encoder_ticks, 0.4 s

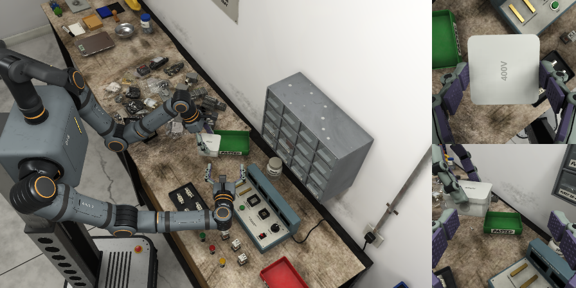R joints 37 -4 52 82 -82 87, 619 49 298, 9 99 -7, 100 -8 5, 106. L joints 19 -5 111 1 -107 -9, 556 180 277, 40 -9 -91, -17 -98 2, 84. Torso joints 890. Camera 568 -803 1524, 1 61 -79, 100 -3 -1
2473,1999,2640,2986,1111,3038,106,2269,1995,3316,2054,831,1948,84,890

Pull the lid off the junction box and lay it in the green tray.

2455,1997,2653,3014,1135,3065,106,2448,1921,3140,1963,835,1967,71,890
